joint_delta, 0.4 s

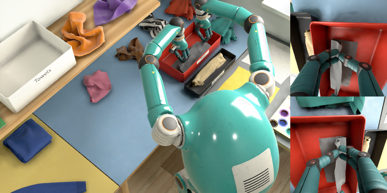R joints 117 60 -87 64 -77 95 6, 609 -290 86, -18 -6 -98, -91 -37 19, 0, tips 0 -8 144, 12 8 146, -12 8 146. L joints 126 17 -84 51 -69 87 81, 540 -111 85, -17 -8 -98, 91 37 -19, 0, tips 0 8 143, 12 -7 145, -12 -7 145. Torso joints 354. Base. Camera -552 604 1614, 52 -23 -82, -46 -89 -4

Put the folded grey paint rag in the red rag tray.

R492460497440495499478500t500507497i500494498m500494498 L487484497449498503461500t500494498i500504498m500505498
